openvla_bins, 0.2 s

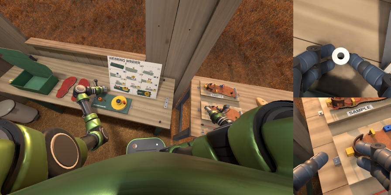R 458 76 688, 37 -30 88, 88 42 -22, 37, tips 0 -28 146, 12 26 147, -12 27 146. L -390 -86 906, 0 -21 98, 100 1 0, 17, tips 0 16 146, 12 -18 148, -12 -17 147. Base. Head -4 62. Camera 1584, 0 -47 -88

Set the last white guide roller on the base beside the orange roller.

128 128 128 128 128 128 76 128 128 128 128 128 128 128 128 128 128 126 123 128 128 128 1 128 122 127 128 133 127 128 128 128 128 128 128 128 128
